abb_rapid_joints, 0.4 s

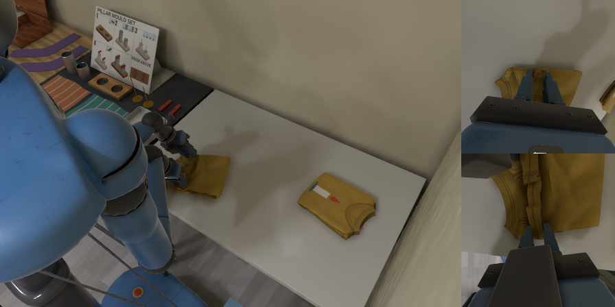R joints -49 0 102 -15 -90 19, 390 51 45, 34 -2 -94, 45 -87 18, 24. L joints -6 0 100 14 -76 -144, 517 117 41, 38 -27 -89, 41 -81 42, 24. Torso joints 721. Base. Camera -83 -667 1129, 48 45 -75, 63 -77 -6
T_ROB_R: MoveAbsJ [-49.1,0.4,102.0,-15.5,-89.7,18.6], vmax, fine, tool0;
T_ROB_R: g_MoveTo 24.1;
T_ROB_L: MoveAbsJ [-6.2,-0.3,100.0,13.6,-75.6,-144.5], vmax, fine, tool0;
T_ROB_L: g_MoveTo 24.2;
Set_torso [721.4];
Set_base [0.0,0.0,0.0];

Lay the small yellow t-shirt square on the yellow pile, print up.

T_ROB_R: MoveAbsJ [-46.8,-0.3,103.3,-10.1,-88.4,17.7], vmax, fine, tool0;
T_ROB_R: g_MoveTo 30.2;
T_ROB_L: MoveAbsJ [-8.6,1.7,99.4,7.7,-80.4,-142.0], vmax, fine, tool0;
T_ROB_L: g_MoveTo 30.4;
